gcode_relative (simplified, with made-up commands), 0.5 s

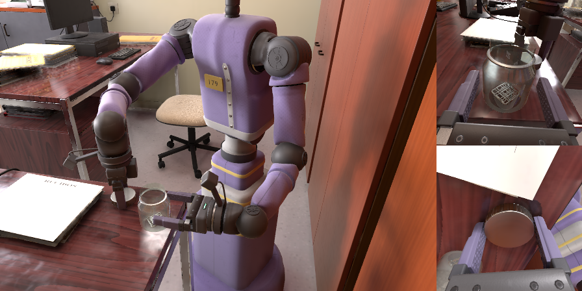R 428 -30 16, 0 0 -100, -64 -77 0, 55. L 414 109 45, 45 -89 1, -89 -45 0, 68. Camera 724 496 474, -67 -55 -50, -63 77 1

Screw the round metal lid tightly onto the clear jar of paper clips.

T1 G91 G1 X0.2 Y0.9 Z14.5 A-0.2 B0.2 C1.1 S45.3
